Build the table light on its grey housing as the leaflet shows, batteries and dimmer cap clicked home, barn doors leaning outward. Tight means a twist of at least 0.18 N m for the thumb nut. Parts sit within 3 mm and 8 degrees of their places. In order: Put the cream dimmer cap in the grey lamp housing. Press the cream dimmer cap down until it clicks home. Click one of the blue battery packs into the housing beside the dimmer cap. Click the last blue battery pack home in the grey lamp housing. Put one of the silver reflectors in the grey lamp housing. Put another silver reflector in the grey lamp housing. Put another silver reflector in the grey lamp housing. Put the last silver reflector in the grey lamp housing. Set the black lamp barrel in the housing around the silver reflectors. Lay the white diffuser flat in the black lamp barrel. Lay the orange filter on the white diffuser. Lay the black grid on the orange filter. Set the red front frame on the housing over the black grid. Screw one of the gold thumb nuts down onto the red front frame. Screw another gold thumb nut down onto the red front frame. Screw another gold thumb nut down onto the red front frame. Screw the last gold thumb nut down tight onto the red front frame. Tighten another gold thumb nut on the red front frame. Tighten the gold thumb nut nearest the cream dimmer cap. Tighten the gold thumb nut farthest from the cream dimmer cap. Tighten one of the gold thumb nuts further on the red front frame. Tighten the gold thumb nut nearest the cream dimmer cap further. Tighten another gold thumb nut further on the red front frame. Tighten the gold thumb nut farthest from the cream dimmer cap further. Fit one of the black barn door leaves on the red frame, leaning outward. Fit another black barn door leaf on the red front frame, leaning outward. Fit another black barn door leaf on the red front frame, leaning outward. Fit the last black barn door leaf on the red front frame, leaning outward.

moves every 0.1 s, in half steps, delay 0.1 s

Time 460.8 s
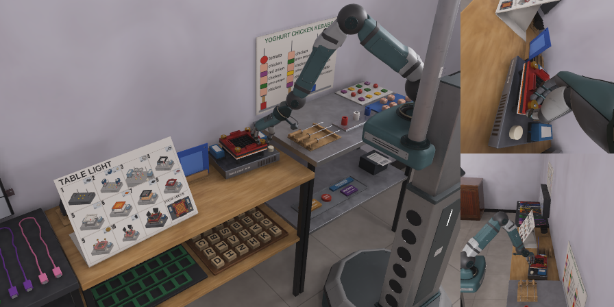C532 R524728631496597523400496500020t515529625i524563626m507566626e595600611

R503502503473532501500t503524492i498490496m499487496
R503502503474534504500t504532487i498486494m499483493
R503502503475534507500t504530488
R501502503477532507500t506529488
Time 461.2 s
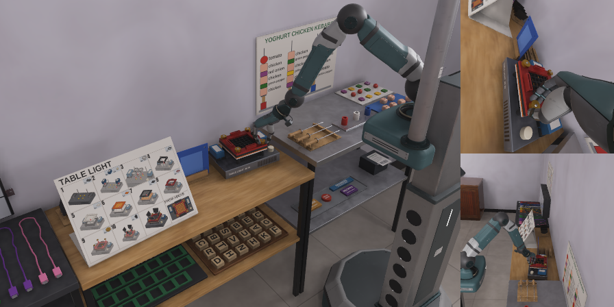C532 R524729631498600505403496524015t513533624i524560625m507566625e596600612

R501502503477532507500m499482493
R503502503476532509500t509529488i498490496m498482492
R503502503477532512500
R503504503477532512500
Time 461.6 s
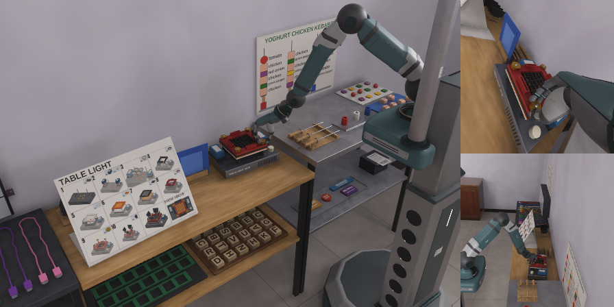C532 R524728631491599490411496546014t509533623i524558624m506567625e596600613

R501502503479530513500t513528488m500481492
R499504502481528514500
R500504500485520509500
R498504499491510505500i497489496m500483494
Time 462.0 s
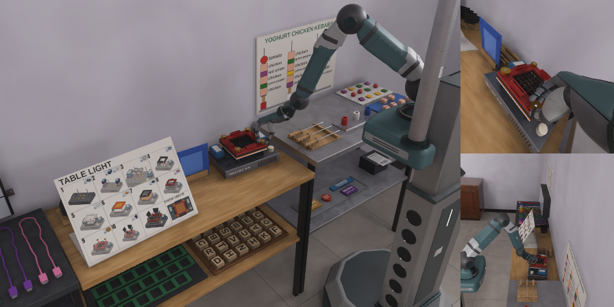C532 R524728631479596480423496563014t510533623i525559624m506566625e596601614

hold
Rt513529487
hold
hold
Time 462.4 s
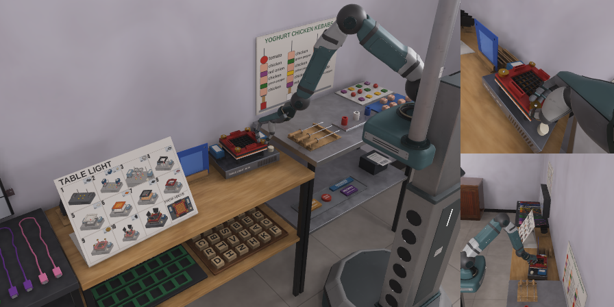C532 R524728631477595479424496565014t510533623i525559625m506566625e596601614

R498500499500500500500
Rt514529488i496488495m499482493
hold
hold
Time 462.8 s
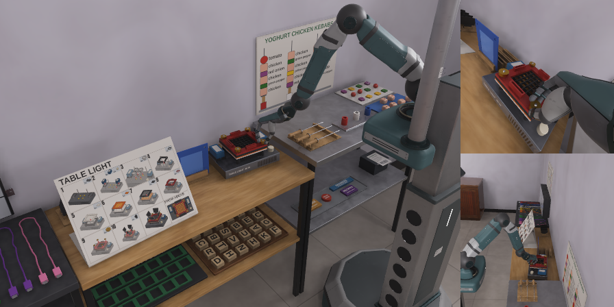C532 R524728631477595479424496564015t512533624i524560625m506566625e596601614

R500500500500500500500
hold
hold
hold
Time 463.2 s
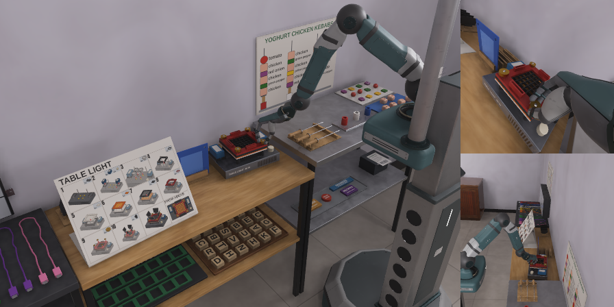C532 R524728631477595480423495564015t513533624i524560625m506566625e596601614

Rt508521492i498491496m500487495
Rt502506498i499497499m500496499
Rt500499500i500501500m500501500
Rt500497500i500503500m500503500
Rt501494500i500506500m500505500
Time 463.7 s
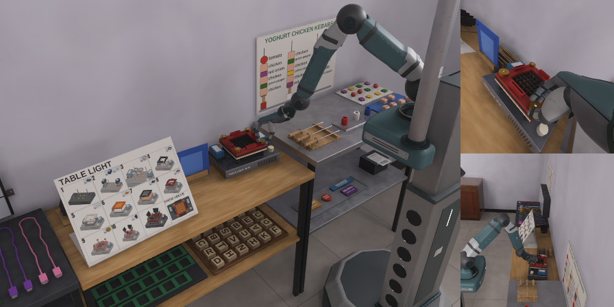C532 R524728631477595480423495564017t513531624i524561625m506567625e596601614

Rt502492500i500508500m500507500
Ri500507500m500507500
Rt501497500i500503500m500506500
Rm500504500
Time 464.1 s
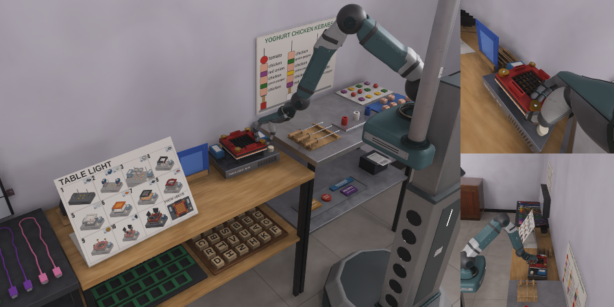C532 R524728631477595479424496564032t514524624i524569625m506573625e596601614

Rt500501500
hold
hold
R498502499503496499500m500499500
R497502497508488497500
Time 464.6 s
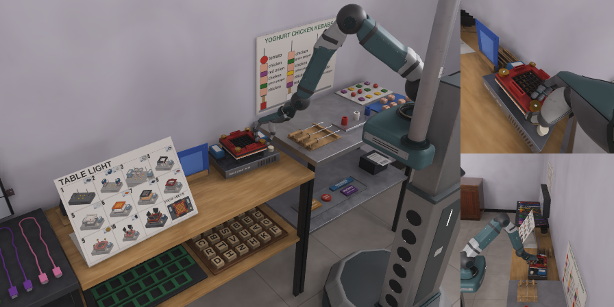C532 R524728631477595479423496564034t515524624i524570625m506577625e596601614

R497502497518476493500
R497500497529464489500m500499500
R499500497536456487500
R499498497538452488500m500497500
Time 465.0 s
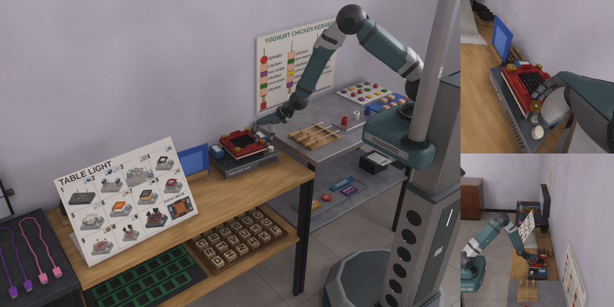C532 R524729631488599494410491542033t515524624i524570625m506575625e596601613

R500498496538452488500m500495500
R500500496538452488500
R502500496538454488500
R502500496533458490500
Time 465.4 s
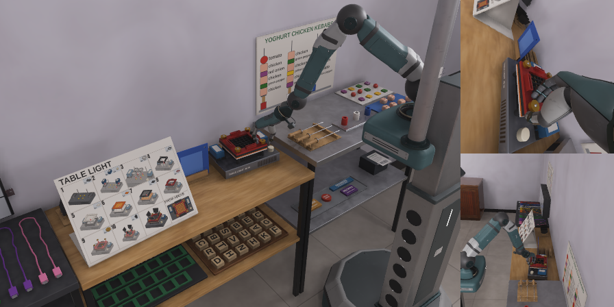C532 R524729632494598516401492511031t515524624i524570625m506571625e595601612

R502500496525470493500
R501502498515480496500
R500502500508490497500
hold
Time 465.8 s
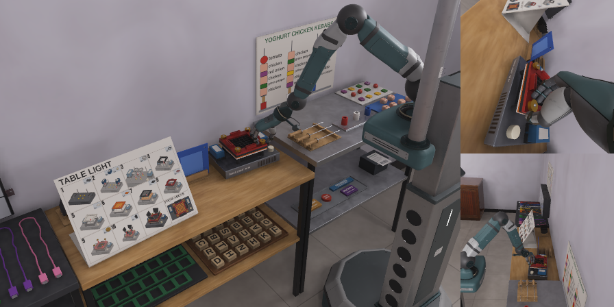C532 R524728632493595531401496490031t515524624i524570625m506570625e595600611

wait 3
Rt500503500i500496500m500496500
R502504501
Rt500503500i500495500m500496500
R504504502t500503500i500495500m500496500
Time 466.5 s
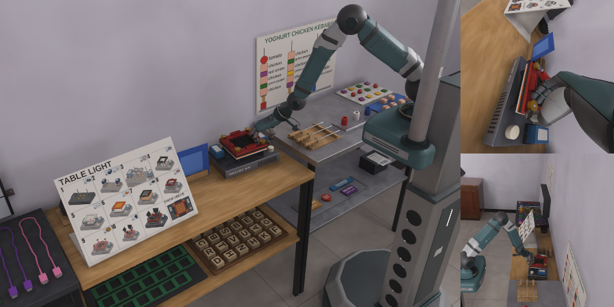C532 R524728632493595532401496489026t515526624i523567625m506567625e595600611

Rt500503500i500495500m500496500
Rt500503500i500495500m500496500
Rt500498500i500494500m500501500
Rt500504499i500496499m500498499
Rt502516496i499492497m500492497
Rt503527491i498486495m499487495
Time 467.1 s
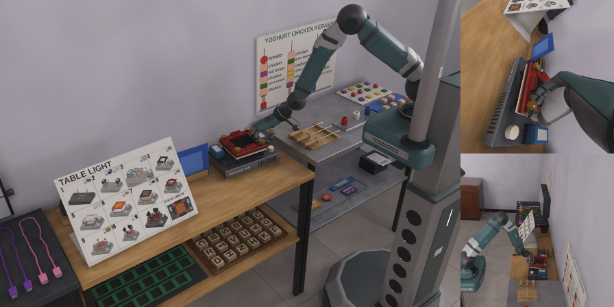C532 R524728632493595532401496489021t515528624i524563626m506564625e595600610

Rt503529489i498484494m499486494
Rt503529489i498483494m499486494
R504504502495506498500
R503504503484518497500m500486494
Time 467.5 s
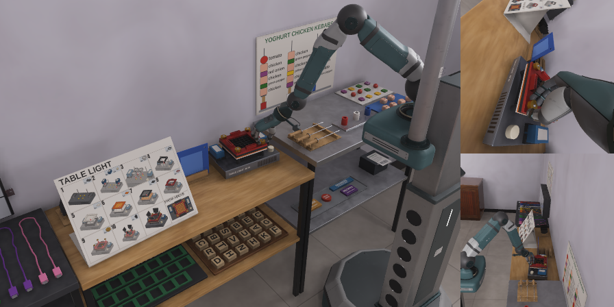C532 R524728632493595532401496489016t515531624i525562625m506562625e595600611

R500504504475528498500i496486495
R501502503473532501500
R503502503473534501500t507529488m499485493
R503504503475534502500
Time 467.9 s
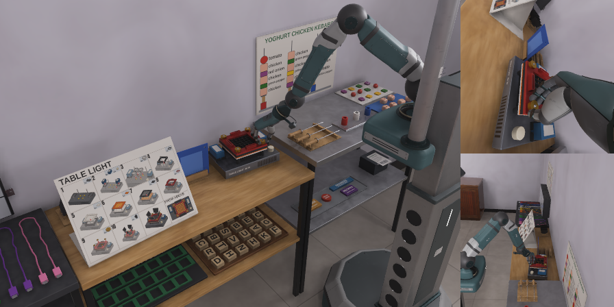C532 R524728631497599517400496509015t510531624i524560625m507563625e596600611

R503502503474534504500
R503502503475534507500t512528488m499484493
R503504503475534507500
R503502503476534509500t515528489m499483493
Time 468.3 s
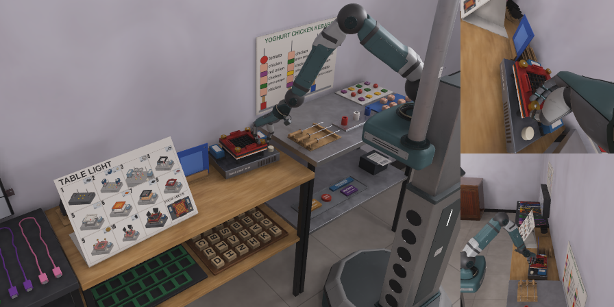C532 R524728631497600502404496529015t507532623i524560625m506564625e596600612

R501502503475534511500
R503504503475534511500t508527489m500482492
R505504504477532514500
R507504505478530515500t497519492i498490496m500479491
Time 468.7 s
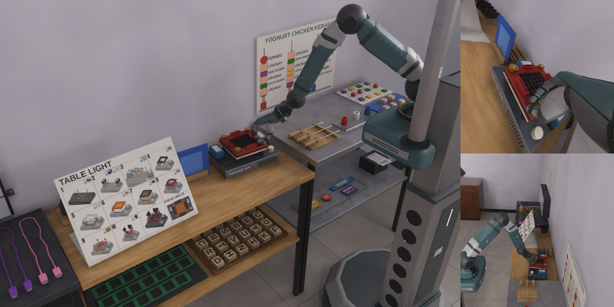C532 R523728631486598486415496553001t524543620i523555623m506563625e596601613

R510504502483524510500t494513494m499484494
R511504500489514506500i499490497m498484494
Rt495510495i499489496
Rt495511495m498483493
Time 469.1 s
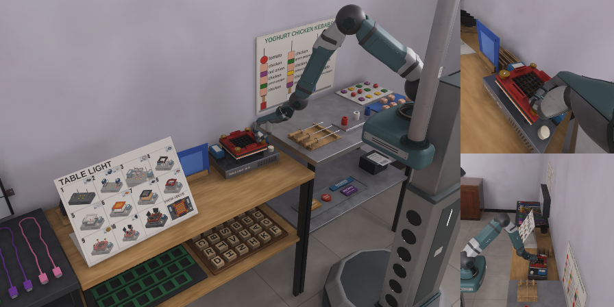C532 R522728631477595479423495564000t524550618i522555624m508561625e595601614

Ri498487495
Rm497482492
Rt495512494i497485494
hold
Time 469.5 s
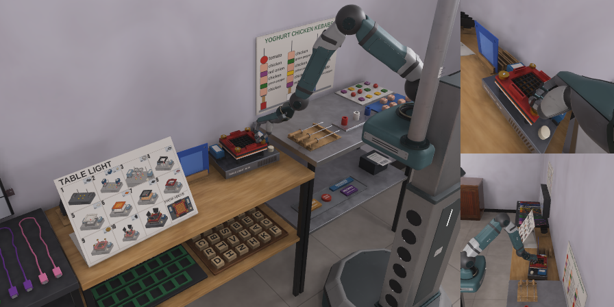C532 R522728631476595479424495565000t524550618i524556625m506561626e595601614

R512506499497502497500
hold
hold
R502498501500500500500
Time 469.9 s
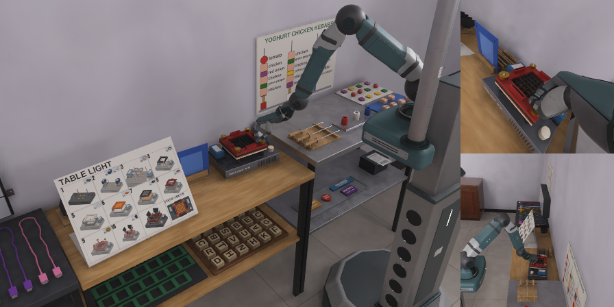C532 R522728631476595479424496565000t523550618i524556625m505560626e595601614

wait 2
Rt497512494
hold
R503498499500500500500
hold
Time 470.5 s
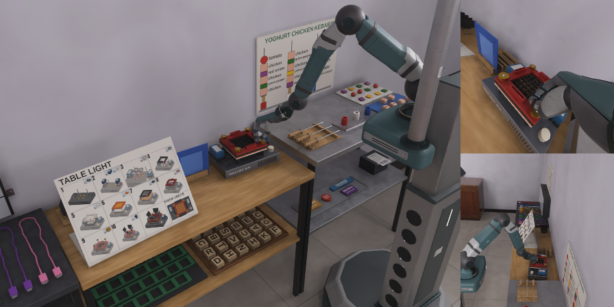C532 R521728631476595479424495564000t521551618i524557626m504557625e595601614

Rt497511494
Ri497485494m501486493
Rt497510493
Rt496502497i498492497m500492496
Rt494485503i500504500m500504499
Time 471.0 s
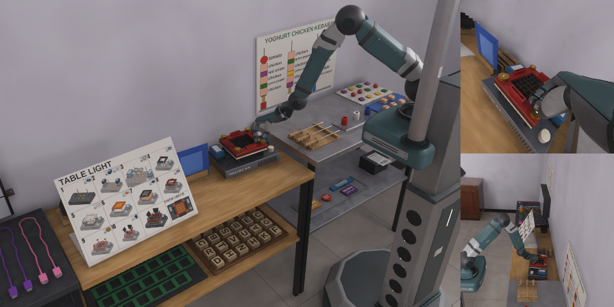C532 R521728632476595479424495564000t521551618i524557626m507555625e595602614

Rt494472505i501514501m500513500
Rt495471506i502516502m500514501
Rt495471506i500511501
Rt495473506i499504500m499504501
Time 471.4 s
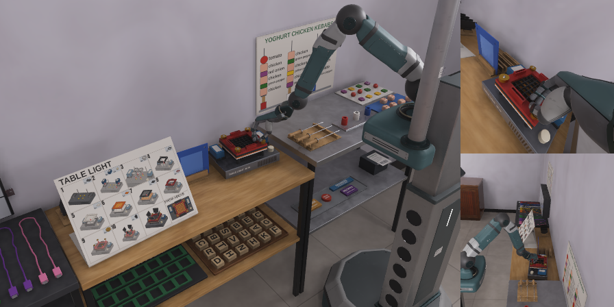C532 R521727631476595479424494564013t518539619i525568627m507566625e596601614

Rt495475505i499500499
Rt498492501
Rt501506500
Rt501510500i500499500
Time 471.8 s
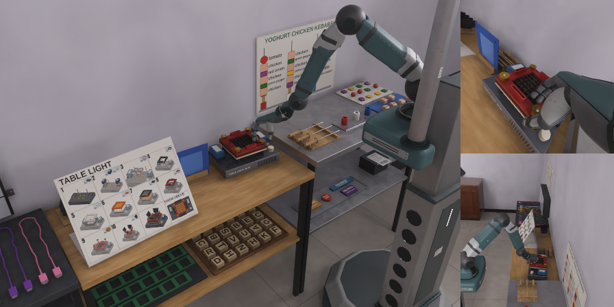C532 R521728631476595479424495564041t514514625i524571626m506570626e595601614

Rt501507500
Rt501504500i500499500
hold
hold
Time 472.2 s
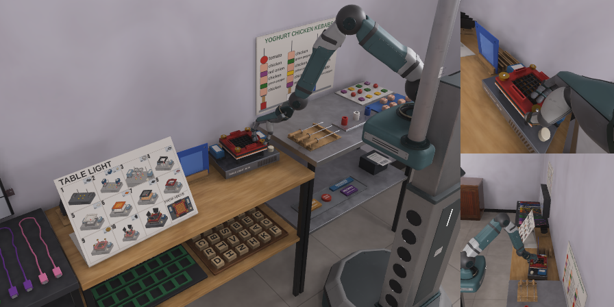C532 R521728631476595479424495564032t515523625i524570626m506570626e595601614

R513506501504496495500
R523510502508490491500
R522508501517478486500
R516508498527466483500i500499499
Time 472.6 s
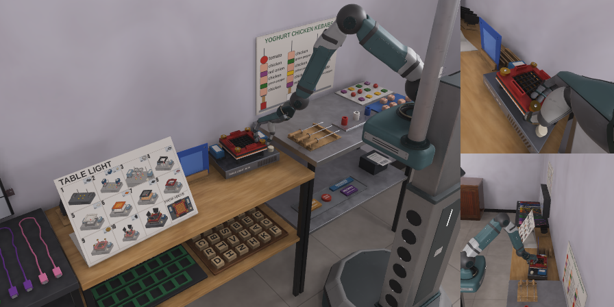C532 R525728632483597484418495558032t515523625i524570626m506571625e596601614

R510506498533456484500m500499500
R504506495537452486500
R502504495538452488500
R501504492537452490500
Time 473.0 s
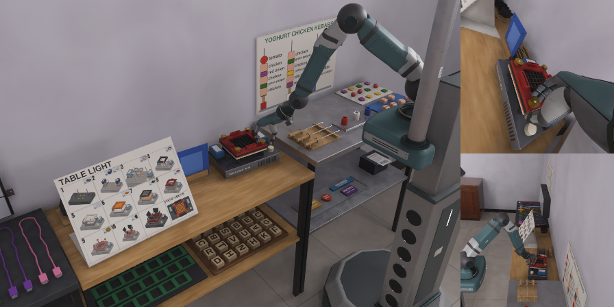C532 R526729632493600503405493531032t515523625i524572626m506571626e596600613

R502502490537452490500i499497500
R502504490533456488500m500498499
R503506493526468492500i499496500
R502508495516480494500
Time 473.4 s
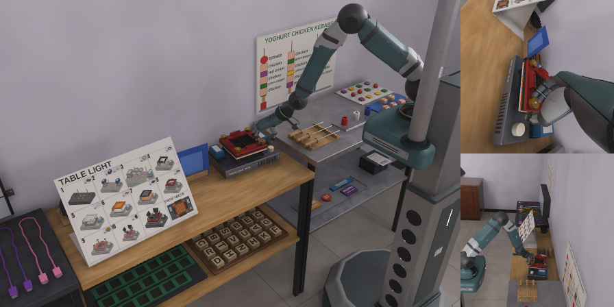C532 R526729632495597526400495498032t515523625i523572626m506570626e596600611

R504508495509488495500i501496499
Ri501496499
hold
Ri501496500
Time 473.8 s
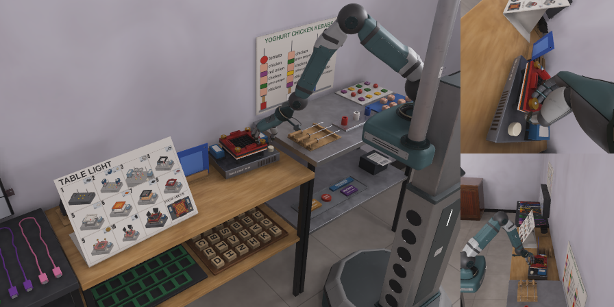C532 R525728632493595531400496491032t515523625i523570626m506570625e596600611

hold
Ri502496500
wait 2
R501510498i501496499
R499510497502496496500
R499510497
hold
